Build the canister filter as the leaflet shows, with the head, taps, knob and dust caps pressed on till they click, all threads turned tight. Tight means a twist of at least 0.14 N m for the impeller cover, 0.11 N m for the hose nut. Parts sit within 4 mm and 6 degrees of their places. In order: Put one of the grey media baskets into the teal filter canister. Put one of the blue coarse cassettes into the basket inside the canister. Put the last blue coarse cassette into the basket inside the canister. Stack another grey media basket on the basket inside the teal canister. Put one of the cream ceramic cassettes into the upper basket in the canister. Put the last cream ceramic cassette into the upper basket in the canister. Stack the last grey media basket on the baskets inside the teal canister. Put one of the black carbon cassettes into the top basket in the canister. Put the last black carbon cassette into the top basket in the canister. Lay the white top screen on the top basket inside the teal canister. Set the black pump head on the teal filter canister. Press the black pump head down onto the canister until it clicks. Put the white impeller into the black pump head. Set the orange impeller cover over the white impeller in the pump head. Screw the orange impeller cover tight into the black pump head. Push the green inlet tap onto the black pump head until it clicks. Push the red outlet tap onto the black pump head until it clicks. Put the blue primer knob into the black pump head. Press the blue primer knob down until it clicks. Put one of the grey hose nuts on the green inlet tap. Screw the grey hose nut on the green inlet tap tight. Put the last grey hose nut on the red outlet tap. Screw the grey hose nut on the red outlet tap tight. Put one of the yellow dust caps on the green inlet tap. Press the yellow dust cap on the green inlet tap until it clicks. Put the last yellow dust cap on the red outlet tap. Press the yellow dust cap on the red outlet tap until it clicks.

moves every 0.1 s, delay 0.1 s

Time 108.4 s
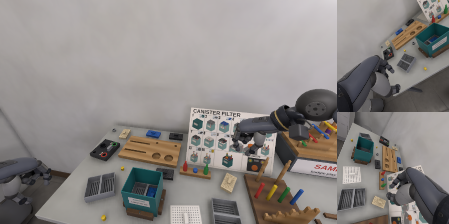C531 R561587339499600500423499564005t516532624i516562625m507544574r490541566l478539559e632542265 L407596307501600500479500402022t515479624i515427625m506457574r490459566l479461559e365576215 E481531

L468488461
L471488461
L474488463
L477489466e524444453
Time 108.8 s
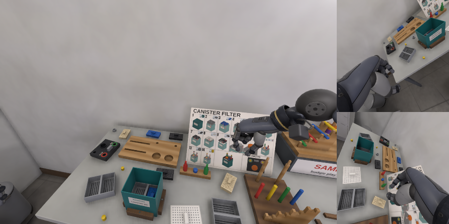C531 R561587339500600500423499564005t516532624i516562625m507544574r490541566l478539559e632542265 L394591290500600500478500402022t515479624i515427625m506457574r490459566l479461559e369549187 E481531

L480492472500500500500e522465466
L485494480e516481477
L491498489e509490489
hold
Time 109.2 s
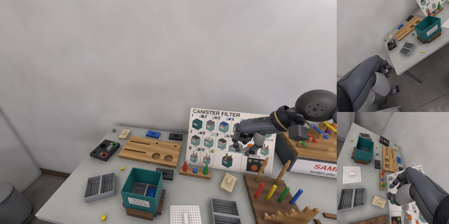C531 R561587339499600500423499564005t516532624i516562625m507544574r490541566l478539559e632542265 L386587279500600501478501402022t515479624i515427625m506457574r490459566l479461559e376538176 E481531

L500500500
hold
hold
hold
